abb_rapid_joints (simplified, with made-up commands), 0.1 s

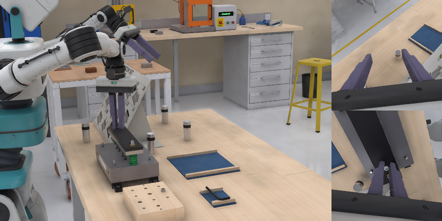R joints 118 33 -111 114 -70 78 6, 387 -119 144, 0 -1 -100, -93 37 0, 12. L joints 93 61 -65 114 81 -69 -153, 556 192 321, 67 -37 -64, -48 -88 0, 72. Torso joints 376. Base. Camera 307 -1744 636, 14 95 -27, 99 -16 -3
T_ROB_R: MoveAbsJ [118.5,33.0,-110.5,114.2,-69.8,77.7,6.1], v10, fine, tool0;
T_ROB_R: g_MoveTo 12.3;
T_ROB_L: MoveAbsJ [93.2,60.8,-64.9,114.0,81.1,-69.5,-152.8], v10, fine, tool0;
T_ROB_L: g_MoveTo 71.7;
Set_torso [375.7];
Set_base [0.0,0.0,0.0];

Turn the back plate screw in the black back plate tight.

T_ROB_R: MoveAbsJ [120.7,32.1,-113.0,114.2,-68.1,75.7,32.4], v100, fine, tool0;
T_ROB_R: g_MoveTo 0.0;
T_ROB_L: MoveAbsJ [93.3,60.7,-64.9,114.0,81.2,-69.5,-152.8], v10, fine, tool0;
